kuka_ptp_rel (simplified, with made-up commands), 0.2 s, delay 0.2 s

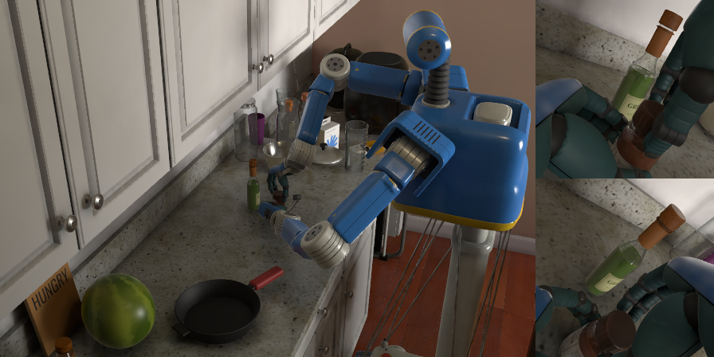R joints 100 19 -105 98 -112 83 -41, 519 38 100, 1 -1 -100, 82 -57 1, 47, tips 15 15 124, 21 79 125, 4 77 125. L joints 30 54 -64 104 126 5 4, 521 43 52, 0 -92 -38, -100 0 0, 35, tips 14 -22 124, 20 -71 125, 4 -72 125. Torso joints 739. Camera -165 1802 1194, 33 -81 -48, -93 -38 0

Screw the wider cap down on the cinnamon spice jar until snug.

R: PTP_REL {A1 0.01, A2 0.04, A3 -0.01, A4 0.09, A5 -0.02, A6 0.01, A7 0.06}
R: GRIP(44.5)
L: PTP_REL {A1 0.08, A2 0.04, A3 -0.12, A4 0.06, A5 0.04, A6 0.11, A7 -0.01}
L: GRIP(20.2)
